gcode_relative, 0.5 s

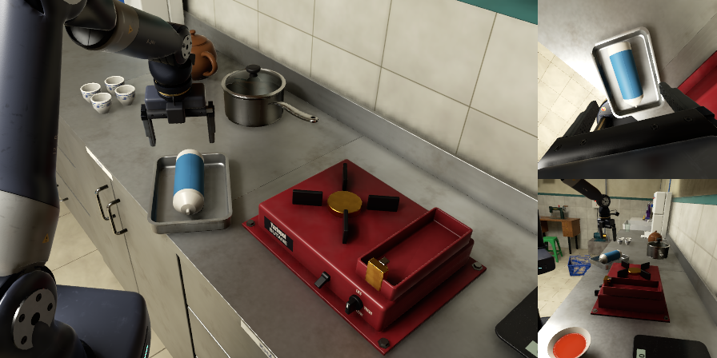R 132 523 175, -3 17 -99, 98 21 0, 110. Camera 405 -302 738, -9 78 -62, 99 11 0

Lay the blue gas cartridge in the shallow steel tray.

M2
